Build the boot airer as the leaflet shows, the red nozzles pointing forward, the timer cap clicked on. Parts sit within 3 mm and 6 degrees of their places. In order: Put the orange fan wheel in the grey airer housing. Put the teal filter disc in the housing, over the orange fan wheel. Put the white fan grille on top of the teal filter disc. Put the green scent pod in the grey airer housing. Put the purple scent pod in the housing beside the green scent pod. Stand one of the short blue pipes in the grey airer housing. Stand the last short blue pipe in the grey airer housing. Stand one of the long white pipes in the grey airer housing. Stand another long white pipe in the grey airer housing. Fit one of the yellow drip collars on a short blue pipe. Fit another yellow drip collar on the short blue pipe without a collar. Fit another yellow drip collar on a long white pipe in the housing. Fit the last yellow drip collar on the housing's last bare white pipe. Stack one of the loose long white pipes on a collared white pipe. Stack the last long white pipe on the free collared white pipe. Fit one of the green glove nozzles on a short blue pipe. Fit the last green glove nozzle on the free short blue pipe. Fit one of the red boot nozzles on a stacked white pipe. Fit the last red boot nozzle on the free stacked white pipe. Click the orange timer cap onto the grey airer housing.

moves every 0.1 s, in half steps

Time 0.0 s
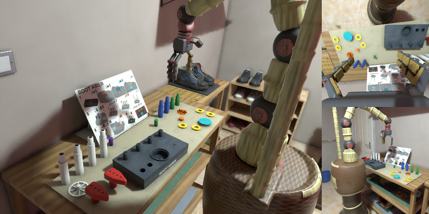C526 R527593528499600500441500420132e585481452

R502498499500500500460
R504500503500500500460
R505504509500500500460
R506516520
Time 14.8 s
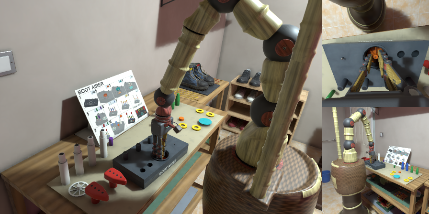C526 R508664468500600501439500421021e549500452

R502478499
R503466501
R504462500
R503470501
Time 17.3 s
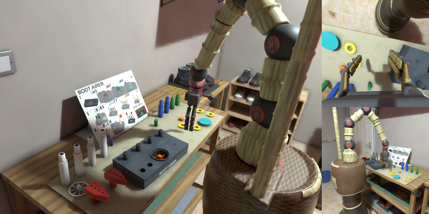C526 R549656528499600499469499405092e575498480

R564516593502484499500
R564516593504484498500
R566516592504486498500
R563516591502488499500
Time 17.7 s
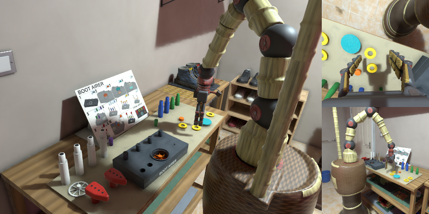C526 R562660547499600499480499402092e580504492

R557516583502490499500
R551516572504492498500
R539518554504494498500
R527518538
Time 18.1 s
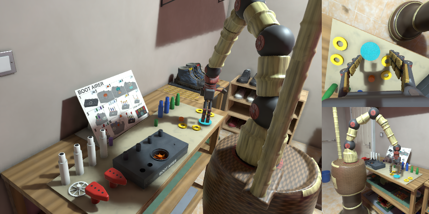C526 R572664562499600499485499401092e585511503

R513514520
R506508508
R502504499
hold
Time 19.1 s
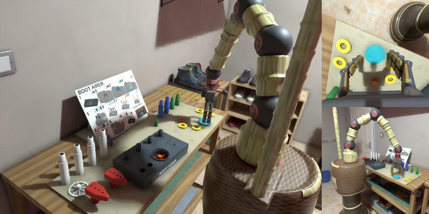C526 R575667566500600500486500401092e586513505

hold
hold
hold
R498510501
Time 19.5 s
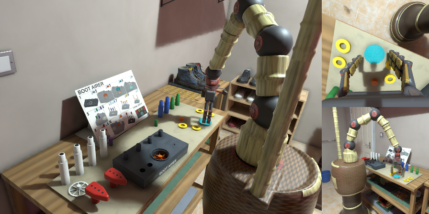C526 R575667566500600500486500401092e586513505

R498522501
R499524498
R499514498
R501506497
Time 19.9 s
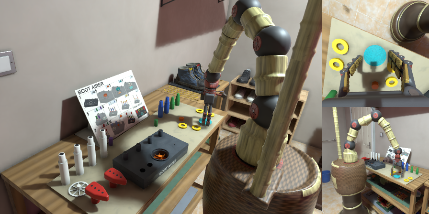C526 R574672566500600500486500401092e585516508

R501500497
hold
hold
R499496498500500500478
hold
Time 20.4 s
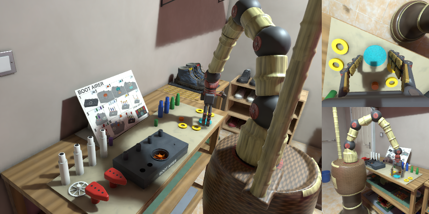C526 R574672566500600500486500401092e585516508

R502496499
hold
hold
hold
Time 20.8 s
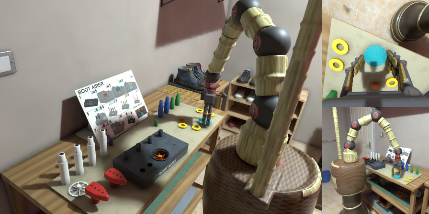C526 R575672566500600500486500401076e585516508

hold
hold
R499490494500500500493
R495478491500500500504
R486468478500502500500
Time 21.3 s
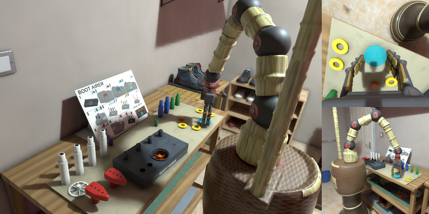C526 R574670566500600500486500401075e585515507

R472464456500504500500
R459464434500508500500
R446466418500510500500
R438468408498512501500
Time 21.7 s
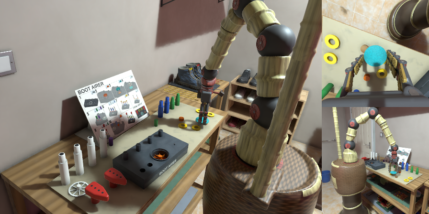C526 R566664554500600501481501402075e581508497

R437470406498514501500
R439472405498516501500
R438474404498516501500
R436476403498516501500
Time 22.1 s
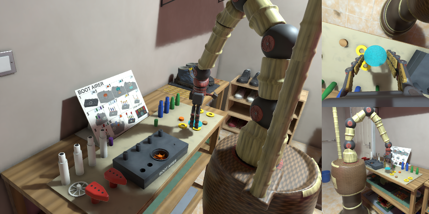C526 R553658534500600501470501405075e576500484

R436476403498516501500
R436478403496518502500
R437480405496518502500
R437482405498518501500
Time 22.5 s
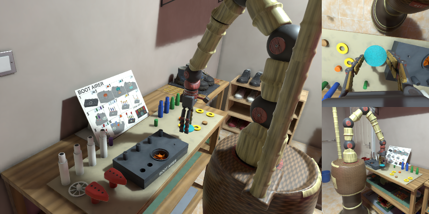C526 R539654514500600500458500409075e571496471

R437482405498516501500e474484455
R436484403496516502500
R434488404497516504500
R436494403497516504500
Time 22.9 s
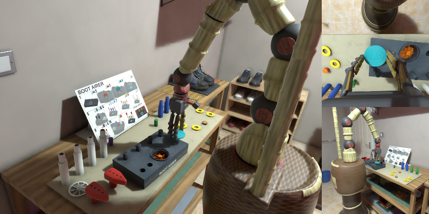C526 R525652494500600500448501415075e566493460

R437496405498514501500
R439500410498512501500
R443508417496510502500
R454516434
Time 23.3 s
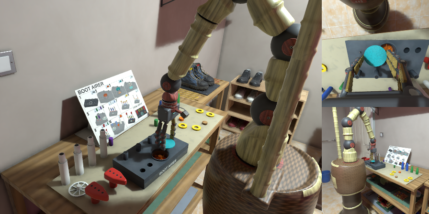C526 R512653475500600501440501420075e560493452

R469522453497504504500
R481522472
R491516487
R499508498
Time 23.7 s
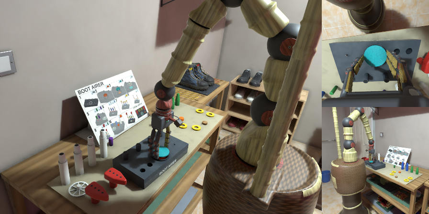C526 R507657467499600500439499421075e554496451

R503500501
R503496501500500500500
hold
hold
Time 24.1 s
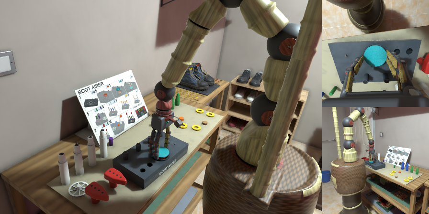C526 R507658467499600499439499421075e554496451

hold
R503498501
R504498503
hold
R504498503
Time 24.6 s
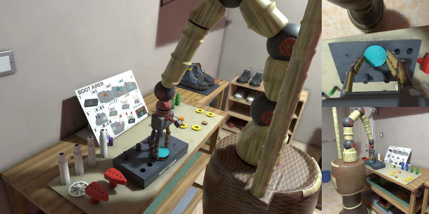C526 R507658468499600499439499421075e554496451

hold
hold
R503502501
R504506498
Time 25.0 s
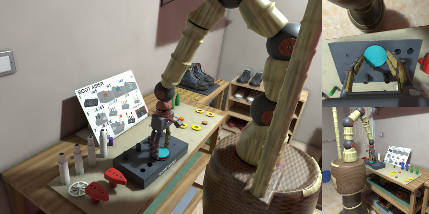C526 R507659468499600500439499421075e553497451

R504506498
R503502501
R503500501
hold
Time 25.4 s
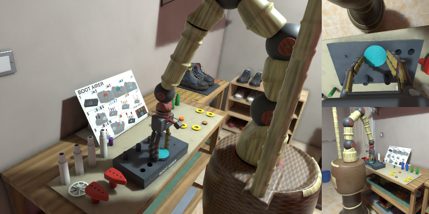C526 R507660468499600500439499421075e553497452

hold
R503498501500500500510
R503498501500500500508
hold
hold
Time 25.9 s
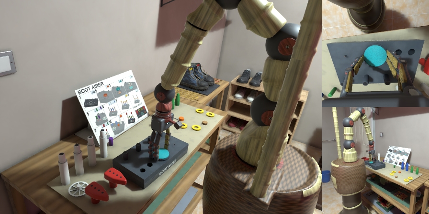C526 R508660468499600500439499421079e552497451

hold
hold
R500492496
R493484490
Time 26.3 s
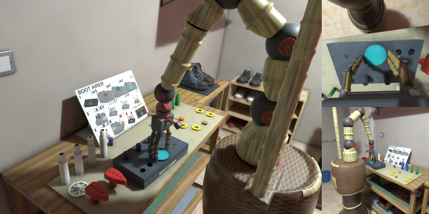C526 R507660468499600500439499421083e553497451

R478476480
R460472467
R441470456
R423468452
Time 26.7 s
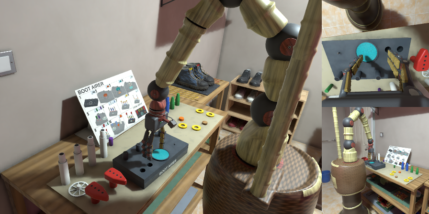C526 R501655462499600500439500421083e552496447

R411468450
R406470450
R404474451
R403480453
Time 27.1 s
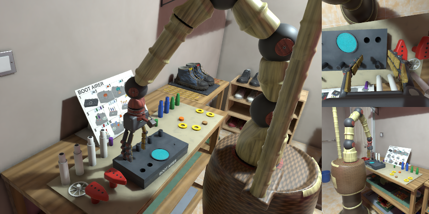C526 R479649450500600500439500421083e544498442

R402484454500502500500
R401490453
R399498454
R402508454
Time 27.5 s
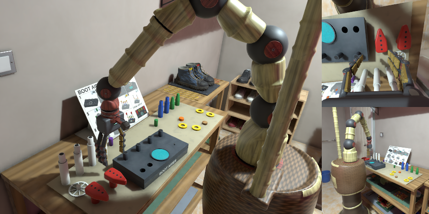C526 R461647442501600501438501422083e532504437

R404518455
R406530454
R419542457
R435550462
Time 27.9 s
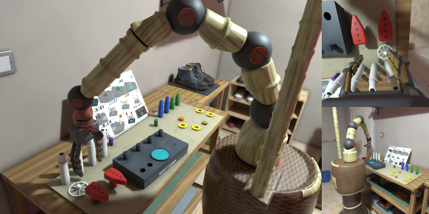C526 R440652432501600500438501421083e517516433

R456550471
R475544482
R489532492
R499518498
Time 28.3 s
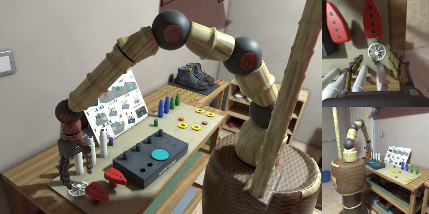C526 R431663426501600500438501421083e510526430

R500506500
R503500501
hold
hold
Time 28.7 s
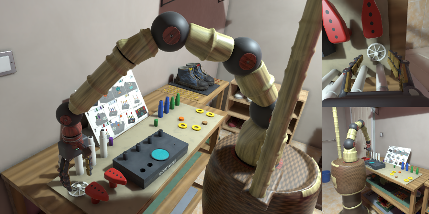C526 R430665426500600500438500421083e510526430

hold
R501506497500500500460
R499516494500500500460
R502528495500500500460
R501528497
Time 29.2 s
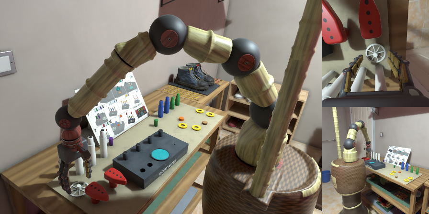C526 R430668425500600500438500422083e508529430

R504522500
R503510501501500502460
R503500501501500502460
R504496500500500500461
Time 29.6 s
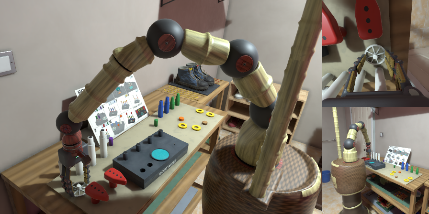C526 R430672425500600500438500422060e507531429

hold
hold
hold
hold
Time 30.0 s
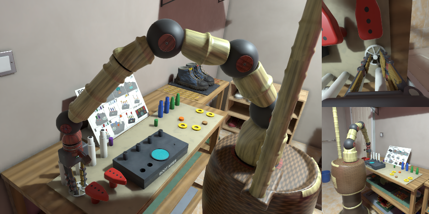C526 R430672425500600500438500422029e507531429

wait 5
R503494501500500500477
hold
hold
hold
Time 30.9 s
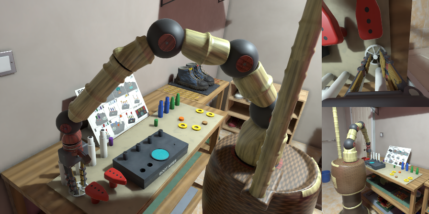C526 R430672425500600500438500422027e507531429

hold
hold
hold
hold
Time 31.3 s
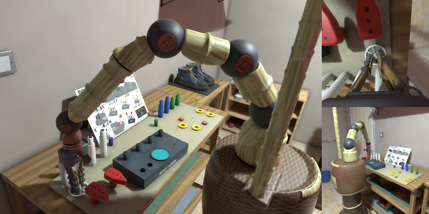C526 R430672425500600500438500422014e507531429

R503490501
R503478501
R507458510
R516442521
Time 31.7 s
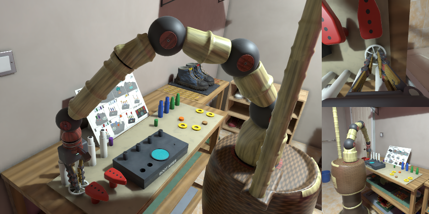C526 R430669425500600500438500422014e509528430

R527430535
R540422551
R555424562500500500500
R567432564
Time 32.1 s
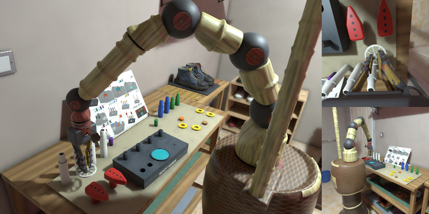C526 R438654436499600500438500422014e518516435

R578442563
R583450563
R589460562
R596470558
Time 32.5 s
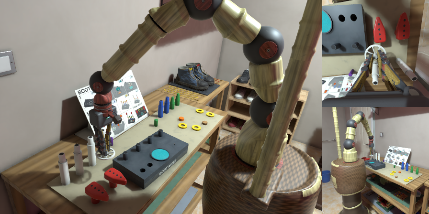C526 R454644449499600500438499422014e533504441

R600478554
R603486550
R606494546
R606502544
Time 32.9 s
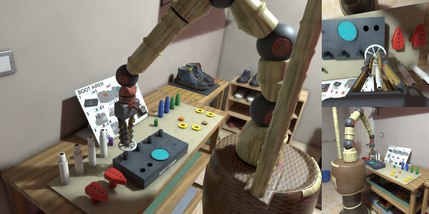C526 R475641459499600500438499422014e547496445

R608512538
R607518532
R601528524
R588534517
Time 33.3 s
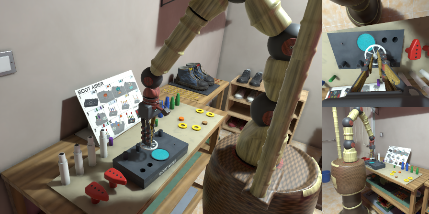C526 R497645466499600500438500422014e557492447

R569538511
R546536505
R526530502
R512518501
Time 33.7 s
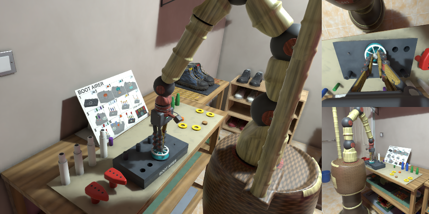C526 R507653468500600501438500422014e557494449

R507508501
hold
hold
hold
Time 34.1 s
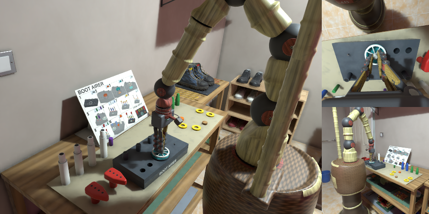C526 R508655468500600501438501422014e556495450

hold
R500502500
R500506500498500501500
R503510501
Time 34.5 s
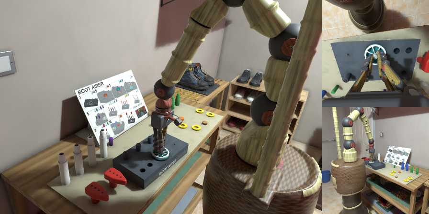C526 R507656468500600500438500422014e556496450

R503510501
hold
hold
hold
R503498501500500500522
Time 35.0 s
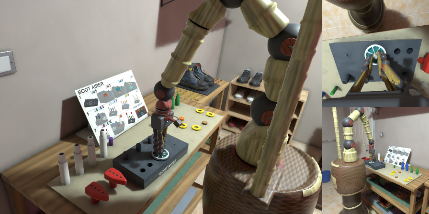C526 R507657468500600500438500422014e554496451

R503498501
hold
hold
hold
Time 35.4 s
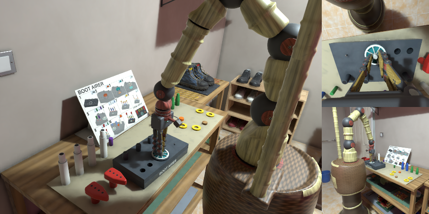C526 R507657468500600500438500422025e554497451

hold
hold
hold
R503494501
R503484501
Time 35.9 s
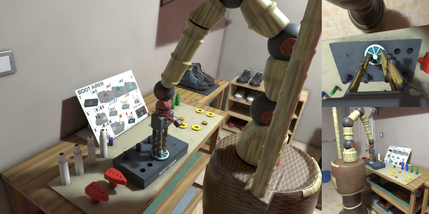C526 R507657468500600500438500422036e554496451

R504470503
R502456512
R500450527
R497456556
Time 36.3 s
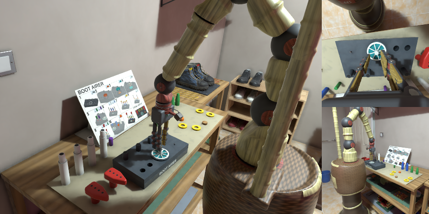C526 R507650470500600500438500422036e560493450

R496466583
R496478604
R495488611500500500500
R494494614500500500500
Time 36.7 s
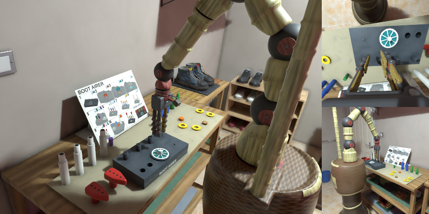C526 R506645490499600499438499422036e561493458

R494500614
R494504614501500502500
R494506614
R496510613501500502500
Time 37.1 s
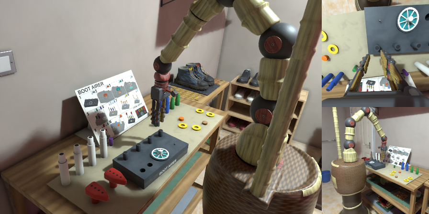C526 R504646514499600498438498422036e557498470

R496514613
R496520613
R494524609
R495530598
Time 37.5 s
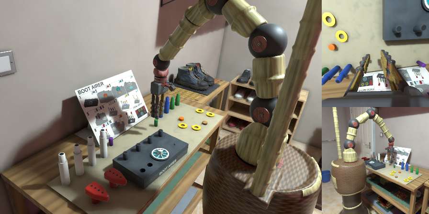C526 R503649535499600497438497422036e553506485

R495534581501500502500
R497536556
R500534534
R500524513
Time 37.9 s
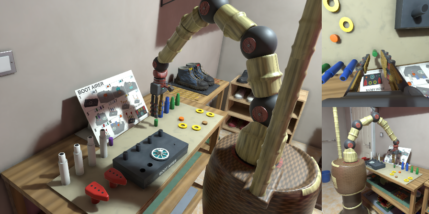C526 R502657550498600497438496422036e550514495

R499512503
R501504497
hold
hold
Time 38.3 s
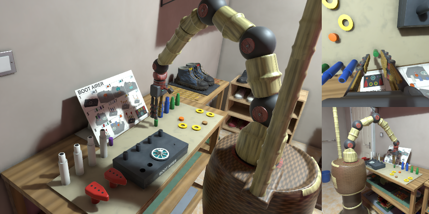C526 R502660552498600498438497422036e550516496

hold
hold
hold
R500498496
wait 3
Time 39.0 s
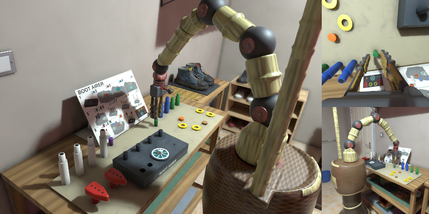C526 R502660551498600498438497422036e550516495

R498506496
R496518497
R496528497
R497528499
